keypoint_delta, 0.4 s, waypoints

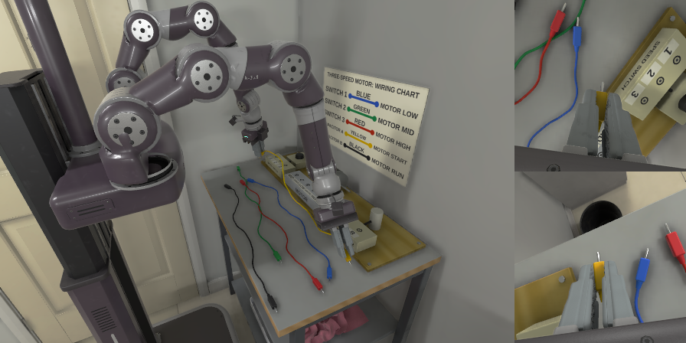R 196 535 520, 24 87 -44, -97 17 -20, 11. L -17 460 979, 12 96 24, 64 -26 72, 11. Base. Camera 610, -3 49 87, 100 6 0

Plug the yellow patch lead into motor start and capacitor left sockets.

R495446482489522567511522583 L506471494536497462556491473 B500500500
